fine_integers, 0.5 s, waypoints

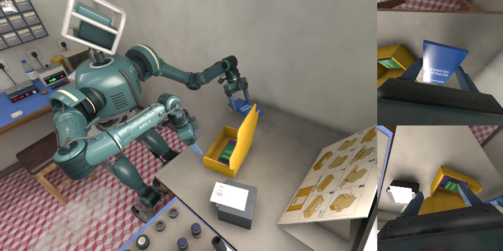R 487 -70 166, 27 19 -94, -57 82 0, 86. L 532 310 102, 37 -19 -91, 47 88 1, 81. Base. Camera 784 -533 729, -44 62 -65, 87 48 -12
48709,-6970,16607,-8340,26854,1498,8572,53249,31016,10182,6662,26370,-1363,8060,0,0,0

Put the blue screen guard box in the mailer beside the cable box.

58747,-9804,19832,-13296,24670,2545,7972,49351,25760,11779,11665,24825,-2501,7884,1,2,1
